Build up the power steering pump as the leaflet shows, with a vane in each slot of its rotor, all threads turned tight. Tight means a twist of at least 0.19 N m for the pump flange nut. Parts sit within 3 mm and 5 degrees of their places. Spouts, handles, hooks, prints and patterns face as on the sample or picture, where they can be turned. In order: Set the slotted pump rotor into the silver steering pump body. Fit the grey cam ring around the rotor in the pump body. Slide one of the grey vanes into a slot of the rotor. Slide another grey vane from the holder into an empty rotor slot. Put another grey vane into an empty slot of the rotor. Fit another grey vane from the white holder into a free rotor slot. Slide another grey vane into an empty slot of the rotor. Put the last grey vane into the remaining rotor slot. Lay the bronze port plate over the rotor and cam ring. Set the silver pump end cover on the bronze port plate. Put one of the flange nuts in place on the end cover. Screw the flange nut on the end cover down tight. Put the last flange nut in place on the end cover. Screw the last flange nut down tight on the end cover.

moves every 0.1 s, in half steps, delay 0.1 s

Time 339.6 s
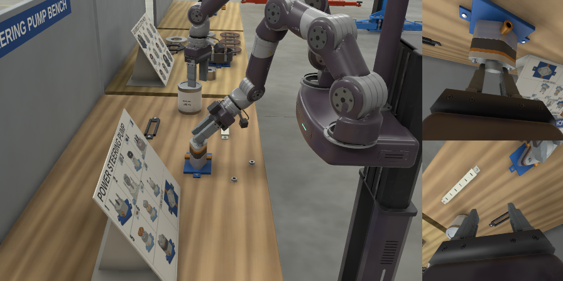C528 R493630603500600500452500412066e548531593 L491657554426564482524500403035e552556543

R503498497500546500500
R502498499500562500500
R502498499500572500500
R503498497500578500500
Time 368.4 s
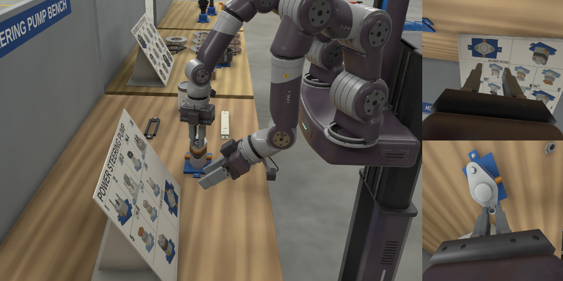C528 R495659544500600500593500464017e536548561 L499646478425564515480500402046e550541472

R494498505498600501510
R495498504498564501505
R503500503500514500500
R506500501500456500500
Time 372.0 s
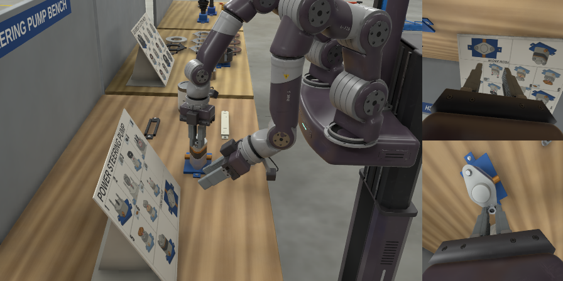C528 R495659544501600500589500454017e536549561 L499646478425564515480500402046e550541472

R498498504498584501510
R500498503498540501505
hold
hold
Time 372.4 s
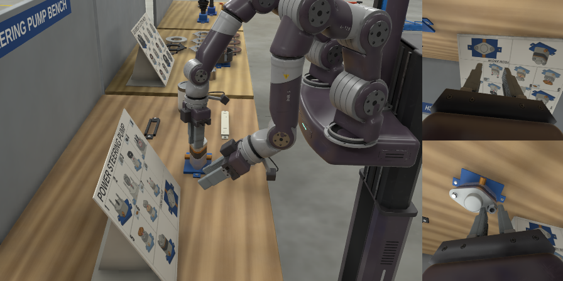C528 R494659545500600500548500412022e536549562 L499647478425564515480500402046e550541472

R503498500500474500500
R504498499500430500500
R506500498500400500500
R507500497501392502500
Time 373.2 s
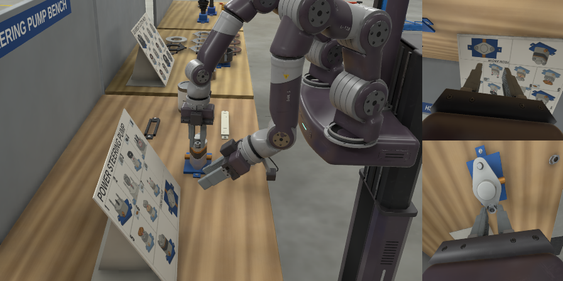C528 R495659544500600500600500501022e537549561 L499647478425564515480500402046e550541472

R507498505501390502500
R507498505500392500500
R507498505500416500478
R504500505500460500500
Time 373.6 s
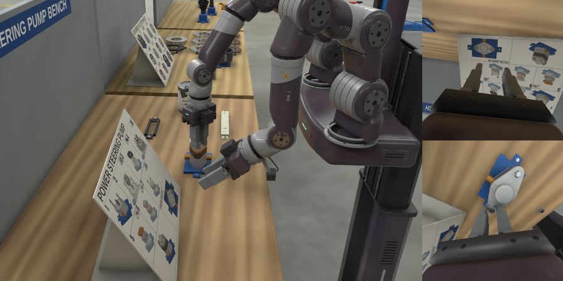C528 R496659545501600500567500575022e537548561 L499647478425564515480500402046e550541472

hold
hold
R500500500500526500500
R499500498500570500500
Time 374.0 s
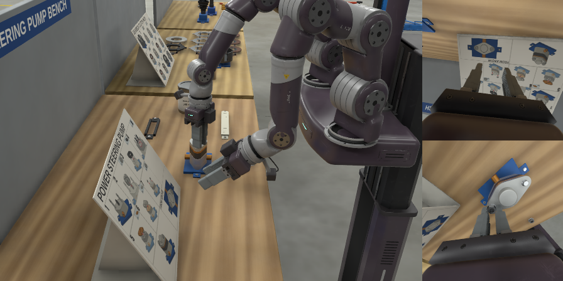C528 R497659545501600500555499584018e537548561 L499646478425564515480500402046e550541472

R496500498500600500500
R496500498500608500500
R496500501500610500500
R496500501498610501500
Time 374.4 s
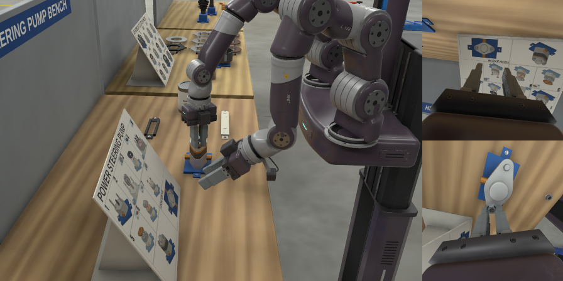C528 R496659544501600500593499536018e537548561 L499646478425564515480500402046e550541472

R494500502498610501500
R495500504498610501500
R497500505498608501500
R497500505498610501500
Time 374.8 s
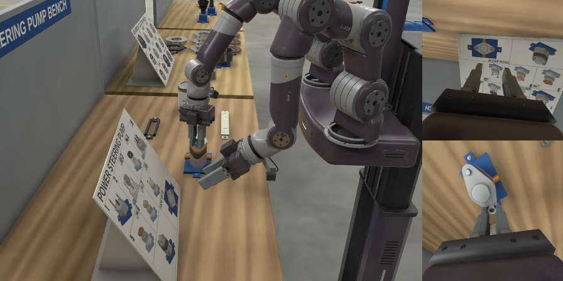C528 R494659544500600500589500454018e536549561 L499647478425564515480500402046e550541472

R499500506498586501510
R500500503498540501505
R501498502
hold
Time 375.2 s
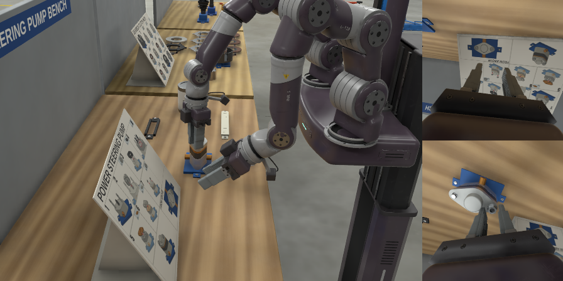C528 R494659545500600500548500412023e536549562 L499647478425564515480500402046e550541472

R503498500500474500500
R504498499500430500500
R506498498500400500500
R509498498500392500500
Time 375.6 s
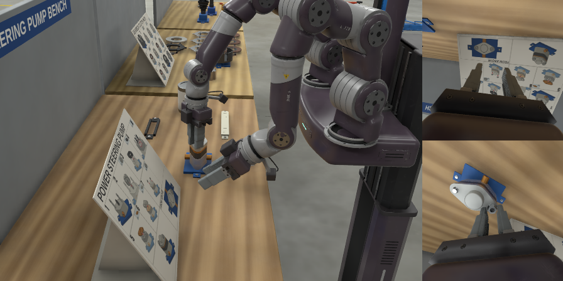C528 R494659545500600500568500426023e536549562 L499646478425564515480500402046e550541472

R509498498501390502500
R508498501501390502500
R507498502500390500500
R508498504500392500500
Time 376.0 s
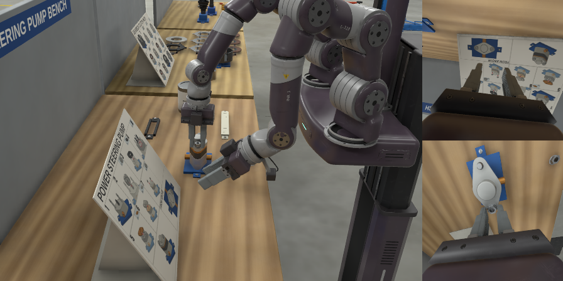C528 R495659544500600500600500501023e537549561 L499647478425564515480500402046e550541472

R507500505501392502500
R507500505501390502500
R507498505500414500500
R504498505500460500500
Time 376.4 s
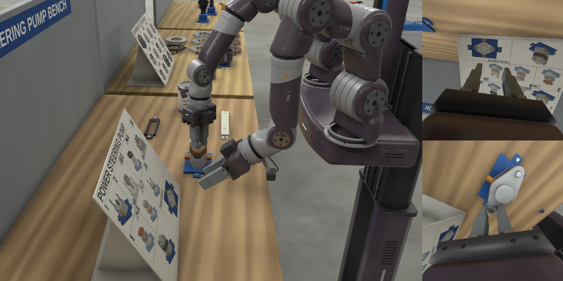C528 R496659545500600500566500575023e537548561 L499647478425564515480500402046e550541472

hold
R501498502
hold
R503498500500502500478
hold
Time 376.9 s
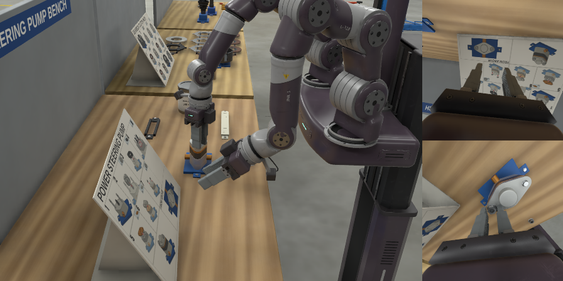C528 R496659545501600500552499585023e537548562 L499647478425564515480500402046e550541472

R501498502500500500500
hold
R500498500500524500500
R499498498500570500500
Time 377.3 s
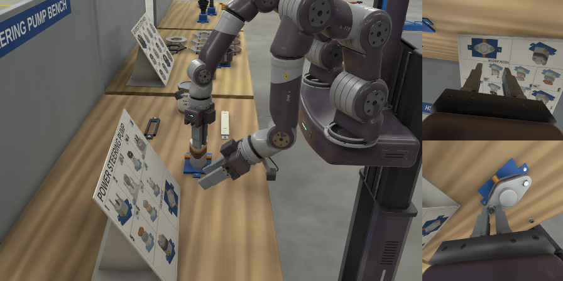C528 R497659545501600500554499584018e537548561 L499646478425564515480500402046e550541472

R497498497498600501500
R496498498498608501500
R496498501500608500500
R496498501498610501500
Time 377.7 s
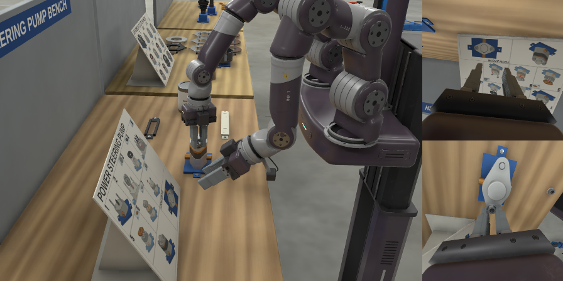C528 R496659544501600500597499526018e537549561 L499647478425564515480500402046e550541472

R496498501498610501500
R495498504498610501500
R497498505498610501500
R497498505498610501500
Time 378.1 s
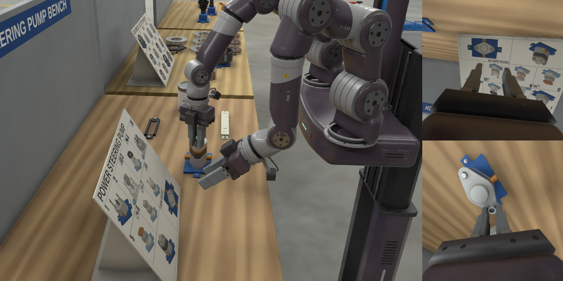C528 R494659544500600500583500445018e536549561 L499646478425564515480500402046e550541472

R498498504498584501510
R500498503498538501505
hold
R503500503500500500500
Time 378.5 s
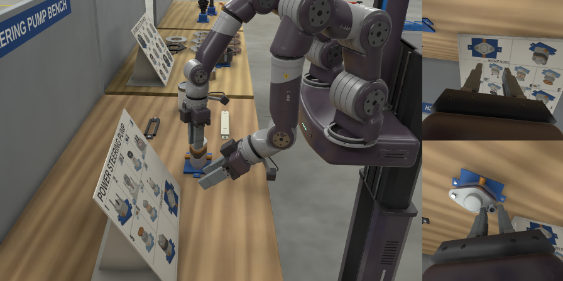C528 R494659545500600500548500412023e536549562 L499646478425564515480500402046e550541472

R504498502500474500500
R506498498500430500500
R507498497500400500500
R507498497500392500500
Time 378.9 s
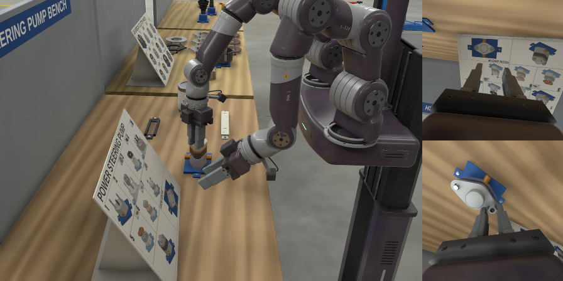C528 R494659545500600500575500434023e536549562 L499647478425564515480500402046e550541472

R507498499501390502500
R507500502501390502500
R508498504500390500500
R508498504500392500500
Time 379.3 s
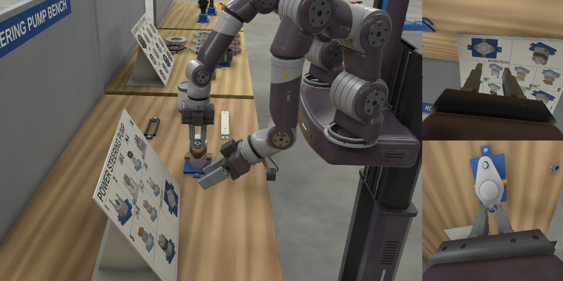C528 R495660544500600500599500512023e537549561 L499647478425564515480500402046e550541472

R508498504500392500500
R507498505501390502500
R505500506501416502478
R504500502500460500500
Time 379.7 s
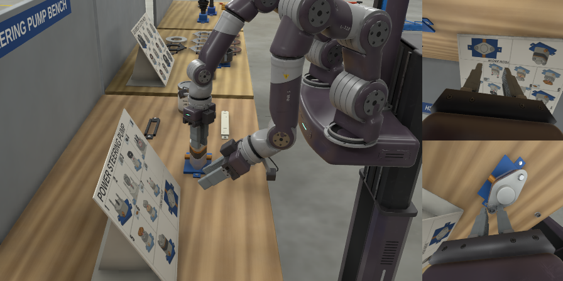C528 R496659545500600500561499580019e537548561 L499647478425564515480500402046e550541472

R503500500500490500500
hold
R503500500500526500500
R499500498499570498500
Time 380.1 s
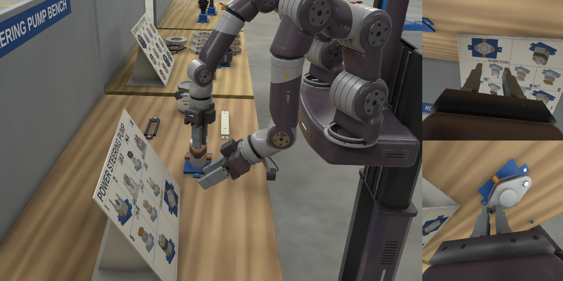C528 R496659545500600501554499584017e537548561 L499646478425564515480500402046e550541472

R497500497499600498500
R497500497498610501500
R496500498498610501500
R496500501498608501500
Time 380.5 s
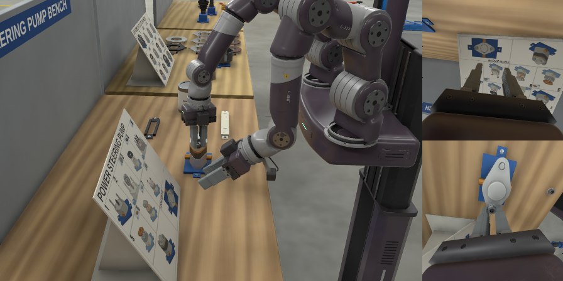C528 R496659544501600500597499525017e537549561 L499646478425564515480500402046e550541472

R496500501498610501500
R494500502498610501500
R495500504498608501500
R497500505498610501500
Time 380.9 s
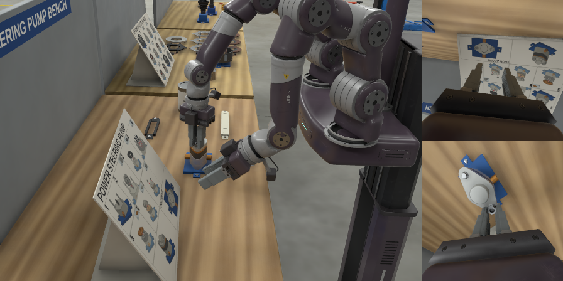C528 R494659545501600500584500445017e536549561 L499646478425564515480500402046e550541472

R498500504498584501510
R500500503498542501505
hold
hold
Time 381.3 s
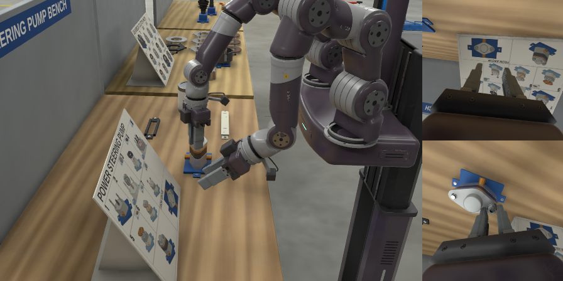C528 R494660545500600500547500412022e536550562 L499647478425564515480500402046e550541472

R503496500500474500500
R504498499500430500500
R506498498500400500500
R506498498501390502500
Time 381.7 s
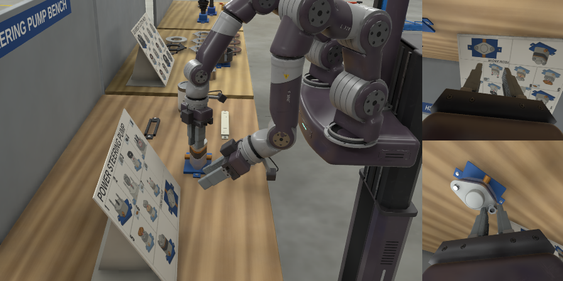C528 R494660545500600500574500433022e536549562 L499646478425564515480500402046e550541472

R507498499501388502500
R508498501500390500500
R510498502500390500500
R508500504501392502500
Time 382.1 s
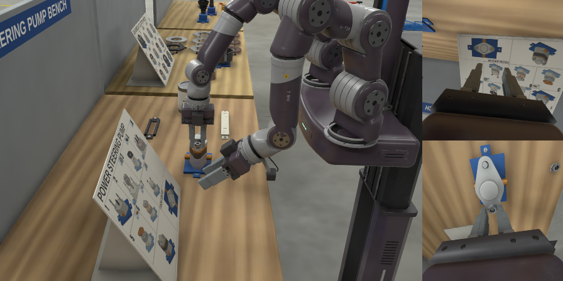C528 R495659544501600500599499511022e537549561 L499646478425564515480500402046e550541472

R508500504501392502500
R507498505500390500500
R504498505500414500500
R503498503500460500500
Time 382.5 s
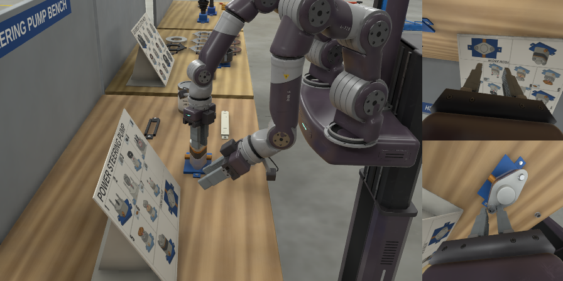C528 R496660545501600500560499580022e537549561 L499646478425564515480500402046e550541472

hold
hold
R501498502500502500478
hold
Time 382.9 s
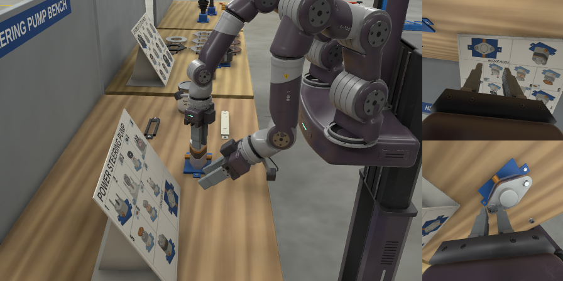C528 R496660545501600500552499585022e537548562 L499647478425564515480500402046e550541472

hold
hold
R501498502500508500500
R500498500498546501500
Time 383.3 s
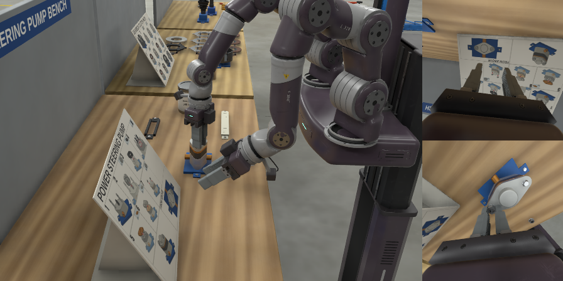C528 R496660545501600500553499585017e537549562 L499646478425564515480500402046e550541472

R499498498498588501500
R497498497500604500500
R496498498500608500500
R497498500498610501500
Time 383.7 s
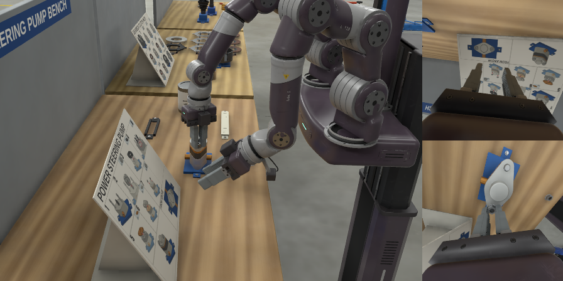C528 R496660544501600500594499535017e537549561 L499646478425564515480500402046e550541472

R496498501498610501500
R496498501498610501500
R495498504498610501500
R495498504498608501500
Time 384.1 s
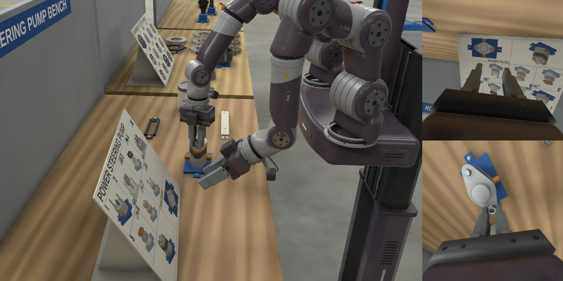C528 R494660544500600500589500454017e537549561 L499646478425564515480500402046e550541472

R497498505498602501510
R498498504498564501505
hold
R503500500500502500500
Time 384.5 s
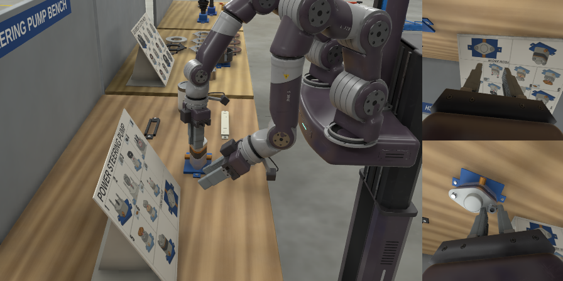C528 R494660545500600500548500412022e536549562 L499647478425564515480500402046e550541472

R504498502500492500500
R504498499500452500500
R506498498500412500500
R506500498500394500500
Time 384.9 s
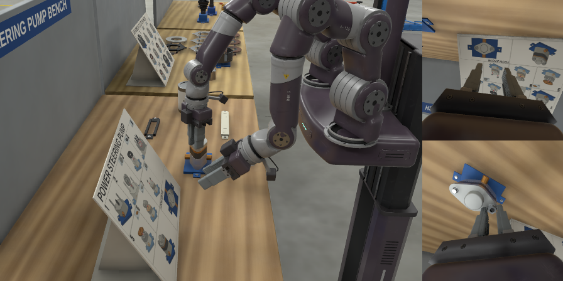C528 R494660545500600500568500426022e536549562 L499646478425564515480500402046e550541472

R507498499501390502500
R508498501501390502500
R508498501500392500500
R510500502500390500500
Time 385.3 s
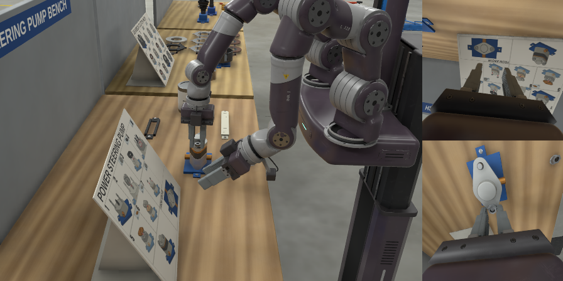C528 R495660544500600500599500511022e537549561 L499647478425564515480500402046e550541472

R508500504501390502500
R507498505501390502500
R505496506500398500478
R504498505500438500500
